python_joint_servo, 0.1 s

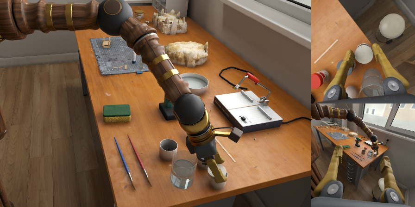R joints 138 43 19 117 55 -53 43, 421 -102 319, 6 100 -7, 99 -7 -8, 100. L joints 100 33 45 66 85 40 64, 666 363 60, 46 17 -87, 35 -94 0, 49. Torso joints 349. Camera 714 -181 608, -34 75 -57, 89 45 6
right.servo_j([2.405, 0.748, 0.340, 2.035, 0.955, -0.929, 0.745])
right.gripper.move(0.100)
left.servo_j([1.746, 0.584, 0.782, 1.159, 1.477, 0.692, 1.124])
left.gripper.move(0.049)
torso.move(0.349)

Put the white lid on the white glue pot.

left.servo_j([1.739, 0.580, 0.785, 1.146, 1.484, 0.690, 1.115])
left.gripper.move(0.043)
